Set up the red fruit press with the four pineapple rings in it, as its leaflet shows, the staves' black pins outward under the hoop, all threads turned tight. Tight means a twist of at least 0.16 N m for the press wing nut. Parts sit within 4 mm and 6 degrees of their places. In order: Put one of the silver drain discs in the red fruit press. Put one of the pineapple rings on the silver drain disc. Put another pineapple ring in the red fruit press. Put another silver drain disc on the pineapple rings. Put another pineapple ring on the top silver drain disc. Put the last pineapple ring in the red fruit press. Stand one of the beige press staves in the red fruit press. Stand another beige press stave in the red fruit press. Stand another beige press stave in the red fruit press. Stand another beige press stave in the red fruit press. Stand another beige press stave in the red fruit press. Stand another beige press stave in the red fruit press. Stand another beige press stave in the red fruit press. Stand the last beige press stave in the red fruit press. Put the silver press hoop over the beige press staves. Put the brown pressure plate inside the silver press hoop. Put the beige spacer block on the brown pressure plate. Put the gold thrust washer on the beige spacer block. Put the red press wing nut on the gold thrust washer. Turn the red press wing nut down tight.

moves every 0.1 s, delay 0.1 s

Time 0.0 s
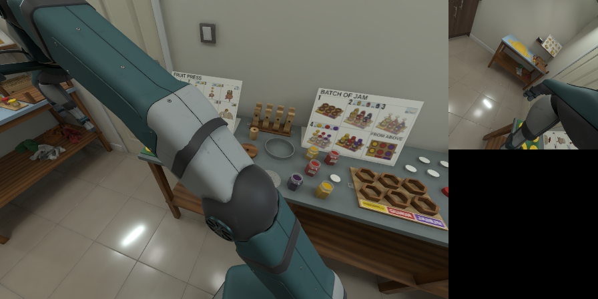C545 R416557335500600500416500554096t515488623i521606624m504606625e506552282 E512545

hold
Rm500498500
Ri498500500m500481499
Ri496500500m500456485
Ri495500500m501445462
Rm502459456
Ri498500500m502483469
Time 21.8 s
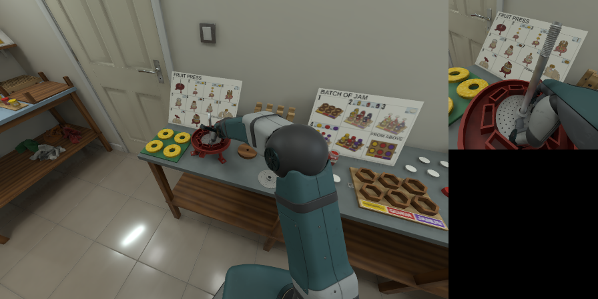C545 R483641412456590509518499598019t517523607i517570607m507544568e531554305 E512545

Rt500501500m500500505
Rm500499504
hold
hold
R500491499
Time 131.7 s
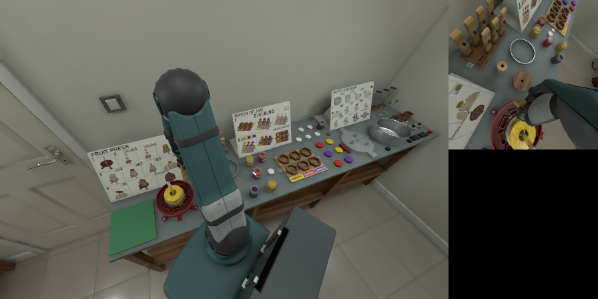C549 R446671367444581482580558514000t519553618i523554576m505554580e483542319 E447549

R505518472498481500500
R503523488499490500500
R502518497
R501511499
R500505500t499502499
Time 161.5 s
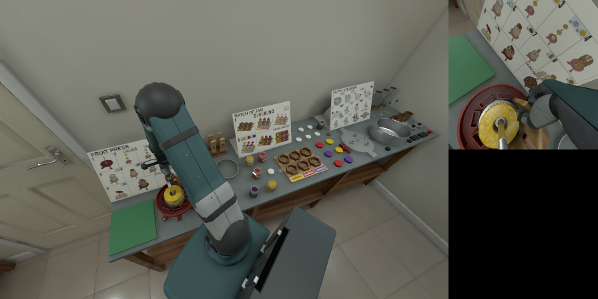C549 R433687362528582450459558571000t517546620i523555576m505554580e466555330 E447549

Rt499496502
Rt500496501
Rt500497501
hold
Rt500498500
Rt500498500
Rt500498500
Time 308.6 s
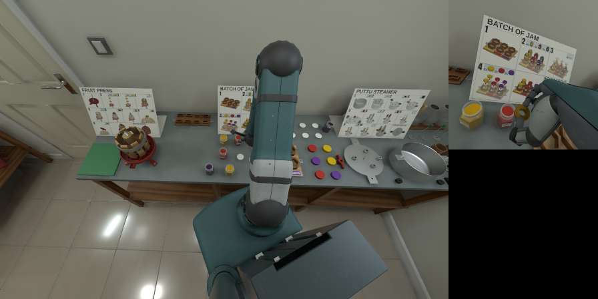C558 R518692393467593516542499591016t517525607i518567608m506545563e525556342 E475558

R431483493500483501500
R431483495500483501500
R431483497500483501500
R430483498500484501500
R429484498499484501500
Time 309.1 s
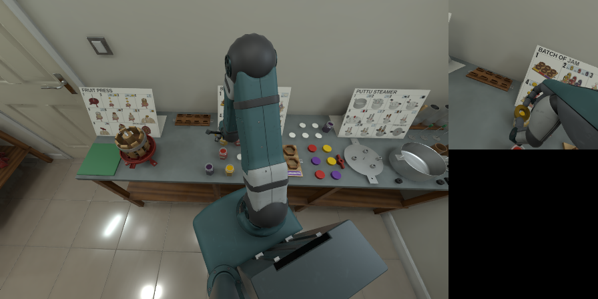C558 R484682389463593506513499599016t517525607i518567608m506545563e509550332 E475558

R429484497499485500500
R430485497500486501500
R430486498500487501500
R429487499500487501500
R429487499500488501500
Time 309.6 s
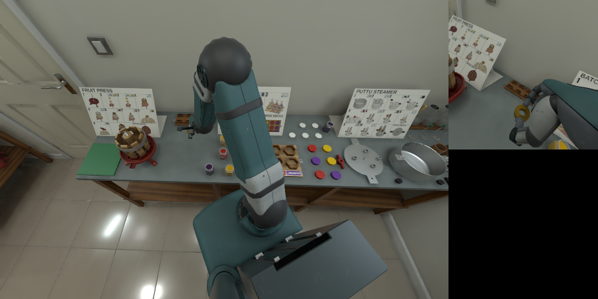C558 R445674388463593495485500599016t517525607i518567608m506545563e497551326 E475558

R430488497500489501500
R430489495500489500500
R430489495500489500500
R430489495500490501500
R431489494500491501500
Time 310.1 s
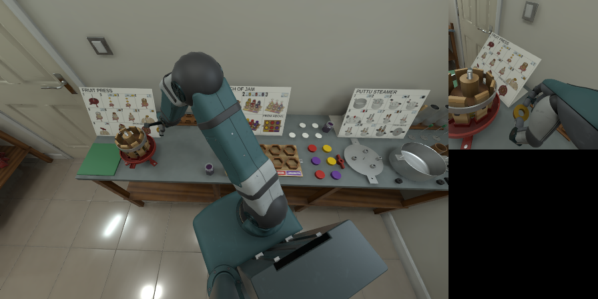C558 R409668385466593487466500594016t517525607i518567608m506545563e484557324 E475558

R432490492500492501500
R437491491500492501500
R446494491501493501500
R463500493500496501500
R480506495500498501500
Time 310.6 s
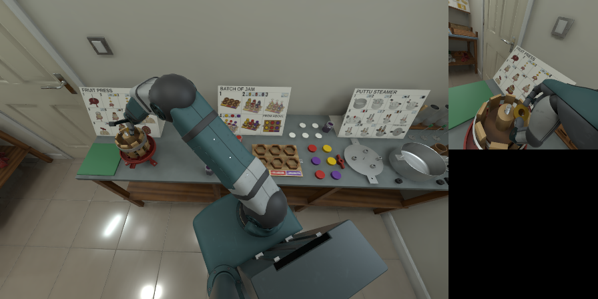C558 R380665381467593483454500589016t517525607i518567608m506545563e472567323 E475558

R491507497i500496499
R496503499t499501498i500497499m500499501
R498501500m500499502
Rm500499503
Rt500501499
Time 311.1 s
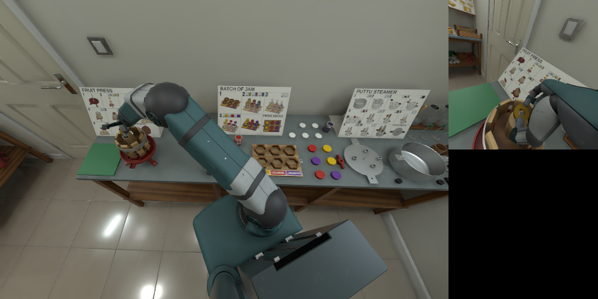C558 R377667380467593483453500588016t517525606i517567608m506544565e470569323 E475558

hold
hold
R500499501499499497500m500500501
R500498502498498495500
R500498503498498494500
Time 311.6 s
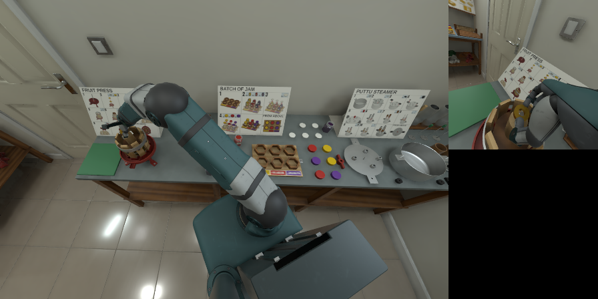C558 R377667380469593481452502588016t517525606i517567608m506544567e470570324 E475558

R500498502498498493500
R500498502498498494500
R500498502498498495500
hold
hold
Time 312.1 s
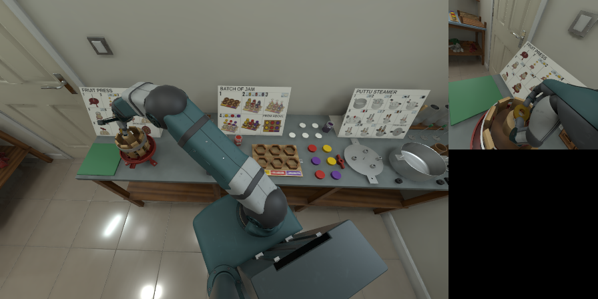C558 R377666381480595477450510586016t517525606i517567608m506544567e469572325 E475558

hold
hold
hold
R500504500
R500509500
R500511500
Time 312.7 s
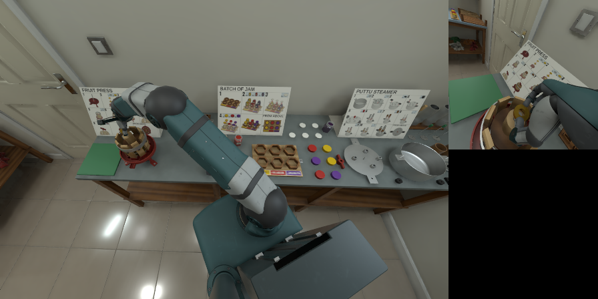C558 R377668381480595477450510586016t517525606i517567608m506544567e468573325 E475558

R500511500
R501512500
R500512500
R500508501
R500503500
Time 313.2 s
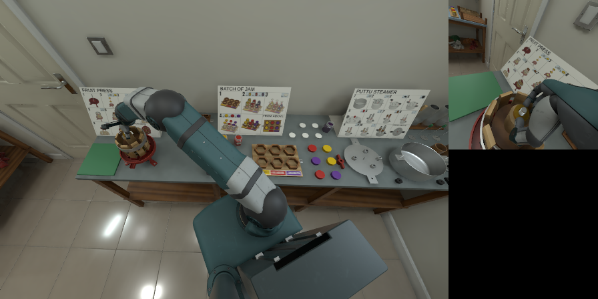C558 R377674381480595477450510586016t517525606i517567608m506544567e467576326 E475558

R501500500
hold
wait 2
Rt500501500i500498500
Rt499500500i500499500
Rt500498500i500502500
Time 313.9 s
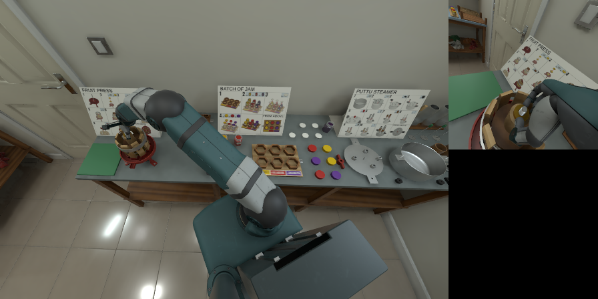C558 R377674381480595477450510586016t517525606i517567608m506544567e467576326 E475558

Rt500495501i500505499
Rt499493501i499508499m500500502
Rt499497500i499506500m500500504
Ri499503500m500500505
Rm500500504
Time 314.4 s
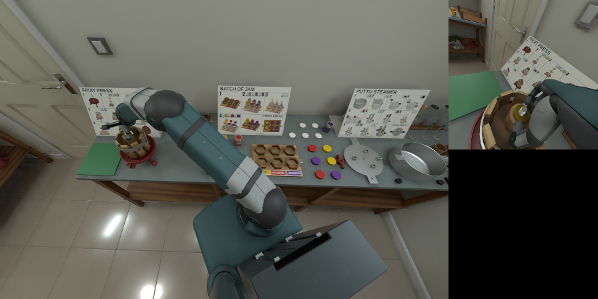C558 R377674381480595477450510586025t516519607i516574608m506544571e467576326 E475558

Rm500500503
hold
hold
R501489500t500497500i500502500
R505480501
R522482504500502499500t500498500i500502500
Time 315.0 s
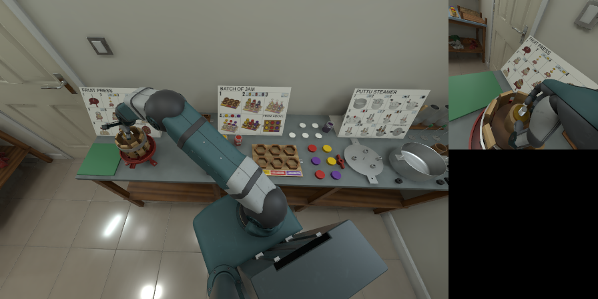C558 R378670381480595477450510586027t516517607i516576608m506544574e468574325 E475558

R542489507501503499500
R556498507502504499500
R563504506502505499500
R566507503501505498500
R567507501501505498500
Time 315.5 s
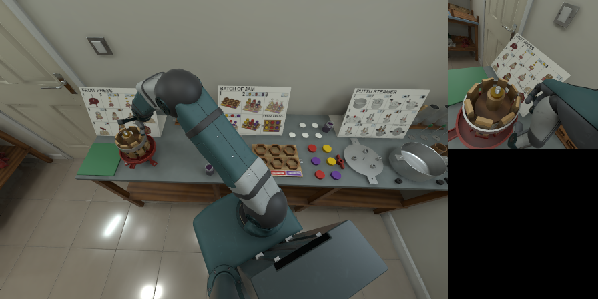C558 R403669384479596481456508589028t516517607i516577608m506544574e482559325 E475558

R567507501502505498500
R567508501502506498500
R567509500501506497500
R567509499501506497500
R567509496502507497500
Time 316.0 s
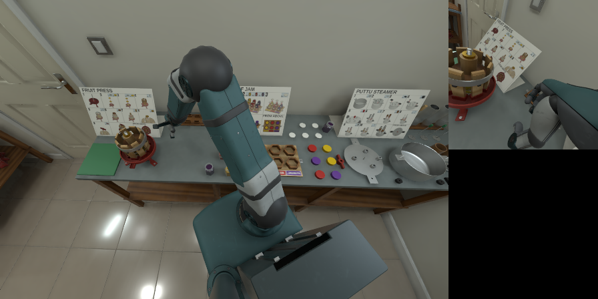C558 R439673384481597486466507594028t516517607i516577608m506544574e496549324 E475558

R567509494502507497500
R567510493502507497500
R568511493502508497500
R568512493502509496500
R568512494502509496500
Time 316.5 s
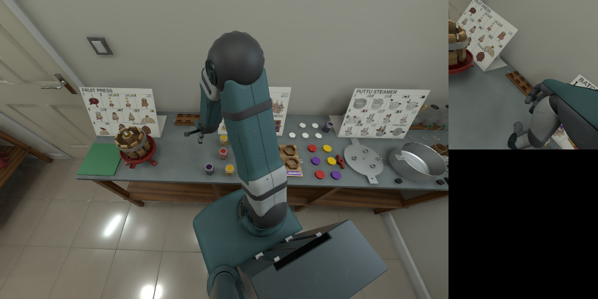C558 R474678380483598493480504598028t516517607i516577608m506544574e509545324 E475558

R567513493502510495500
R567514491501510495500
R568515493501511495500
R568515496502511494500
R568516497501511494500
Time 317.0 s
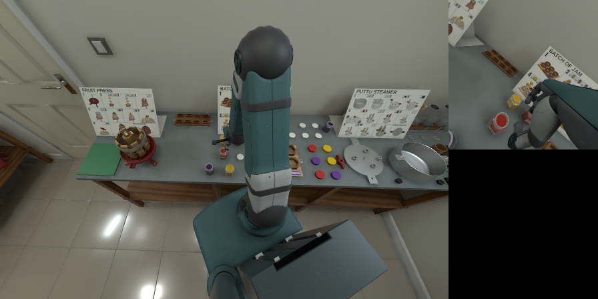C558 R509685377490599499499501600028t516517607i516577608m506544574e522547331 E475558

R569516498501512494500
R569517495500512494500
R569517493500512493500
R569517493500511493500
R569516494499511493500
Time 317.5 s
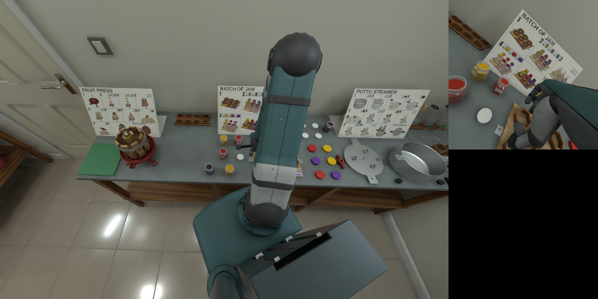C558 R547695374501600500523499597028t516517607i516577608m506544574e542554338 E475558

R569516497499511494500
R569515500499511494500
R569514501499510495500
R569513500498509495500
R570513501498509495500
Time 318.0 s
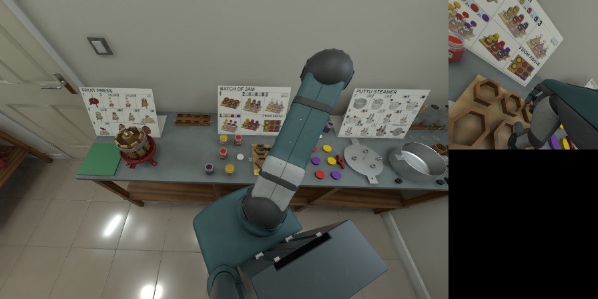C558 R578702374509600497539499592028t516517607i516577608m506544574e562562338 E475558

R570512502498508495500
R569510502498507496500
R569509501498507496500
R569509499499507496500
R569510497499507497500
